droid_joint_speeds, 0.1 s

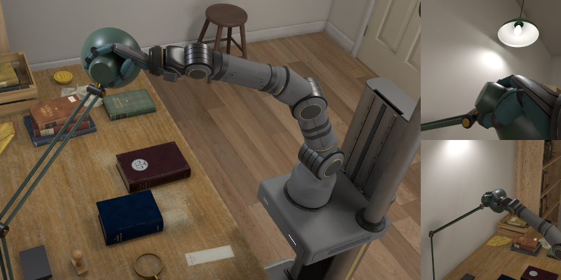R joints -6 20 -23 54 -16 23 55, 665 -114 1429, 83 1 -56, 44 -64 63, 37, tips 12 14 103, 19 64 104, 4 64 104. Torso joints 581. Camera 879 749 2052, -38 -64 -67, -90 42 11

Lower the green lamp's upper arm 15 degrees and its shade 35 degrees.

[-0.64, -0.16, -0.76, 0.64, -0.47, -0.61, 1.00, 0.73, 0.002, -0.006, 0.010, 0.000, 0.000, 0.000, 0.000, 0.000, 0.000, 0.000]
